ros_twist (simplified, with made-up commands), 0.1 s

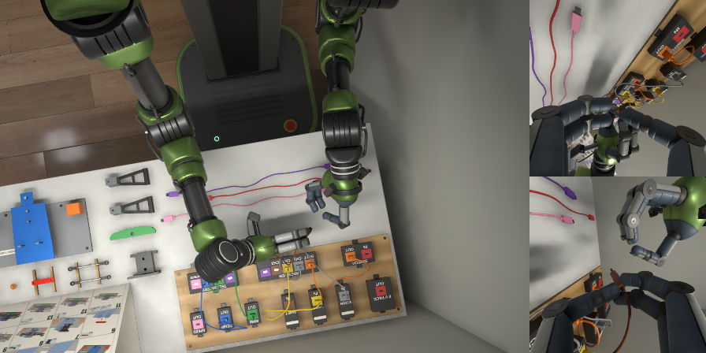R 518 73 124, -7 97 -22, -4 22 97, 0, tips 0 -6 128, 12 11 132, -12 1 128. L 474 111 132, 46 -39 -80, 86 41 30, 11, tips 0 13 127, 12 -15 129, -12 -14 129. Base. Camera 461 -22 1401, -7 2 -100, 18 98 0

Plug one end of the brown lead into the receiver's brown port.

right_twist: {linear: {x: 0.051, y: -0.051, z: -0.007}, angular: {x: -0.31, y: -0.47, z: 0.40}}
right_gripper: {position: 0.000}
right_thumb: {thumb_x: 0.000, thumb_y: 0.000, thumb_z: 0.000}
right_index: {index_x: 0.000, index_y: 0.000, index_z: 0.000}
right_middle: {middle_x: 0.000, middle_y: 0.000, middle_z: 0.000}
left_twist: {linear: {x: -0.006, y: -0.044, z: -0.009}, angular: {x: -0.38, y: 0.56, z: 0.22}}
left_gripper: {position: 0.010}
left_thumb: {thumb_x: 0.000, thumb_y: 0.032, thumb_z: 0.027}
left_index: {index_x: 0.000, index_y: -0.019, index_z: 0.017}
left_middle: {middle_x: 0.000, middle_y: -0.023, middle_z: 0.017}
cmd_vel: {linear: {x: 0.000, y: 0.000}, angular: {z: 0.00}}
